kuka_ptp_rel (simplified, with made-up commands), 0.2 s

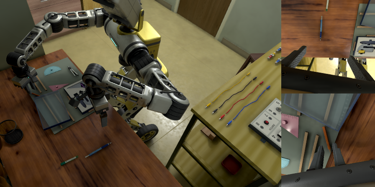R joints 93 8 -102 55 -81 83 93, 562 -55 718, 0 0 -100, 74 67 0, 23. L joints 156 74 -129 116 115 -106 39, 325 345 904, 0 0 -100, 0 -100 0, 110. Torso joints 191. Base. Camera 444 792 1586, -36 -53 -77, -88 47 9

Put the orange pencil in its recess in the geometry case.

R: PTP_REL {A1 -0.19, A2 -0.07, A3 -0.04, A4 -0.25, A5 -0.01, A6 -0.12, A7 0.15}
